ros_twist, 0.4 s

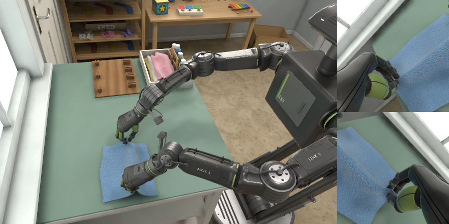R 698 -101 856, 2 0 -100, 98 18 2, 2, tips 17 43 122, 23 60 125, 5 59 125, -10 43 56, -22 42 50. L 703 110 859, 3 1 -100, -99 17 -2, 0, tips 17 -45 122, 23 -59 125, 5 -58 125, -10 -43 56, -22 -42 51. Base. Camera 756 572 1682, -22 -68 -70, -97 23 7

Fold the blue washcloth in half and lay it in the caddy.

right_twist: {linear: {x: -0.003, y: -0.001, z: 0.027}, angular: {x: 0.00, y: 0.00, z: 0.00}}
right_gripper: {position: 0.000}
right_thumb: {thumb_x: 0.000, thumb_y: 0.000, thumb_z: 0.000}
right_index: {index_x: 0.000, index_y: 0.000, index_z: 0.000}
right_middle: {middle_x: 0.000, middle_y: 0.000, middle_z: 0.000}
right_ring: {ring_x: 0.000, ring_y: 0.000, ring_z: 0.000}
right_little: {little_x: 0.000, little_y: 0.000, little_z: 0.000}
left_twist: {linear: {x: -0.001, y: -0.001, z: 0.028}, angular: {x: 0.00, y: 0.00, z: 0.00}}
left_gripper: {position: 0.000}
left_thumb: {thumb_x: 0.000, thumb_y: 0.000, thumb_z: 0.000}
left_index: {index_x: 0.000, index_y: 0.000, index_z: 0.000}
left_middle: {middle_x: 0.000, middle_y: 0.000, middle_z: 0.000}
left_ring: {ring_x: 0.000, ring_y: 0.000, ring_z: 0.000}
left_little: {little_x: 0.000, little_y: 0.000, little_z: 0.000}
cmd_vel: {linear: {x: 0.000, y: 0.000}, angular: {z: 0.000}}
